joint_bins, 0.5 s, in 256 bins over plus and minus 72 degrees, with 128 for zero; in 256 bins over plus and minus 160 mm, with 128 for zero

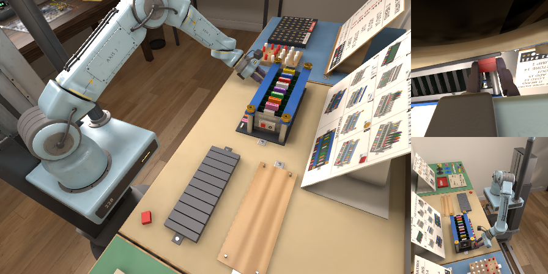R joints -73 59 -8 80 -87 55 -67, 441 562 21, 82 -1 -58, 3 100 1, 27. Torso joints 460. Base. Camera 634 -142 567, -38 53 -76, 88 46 -11

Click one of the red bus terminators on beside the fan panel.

128 126 128 129 129 129 126 1 128 128 128 128
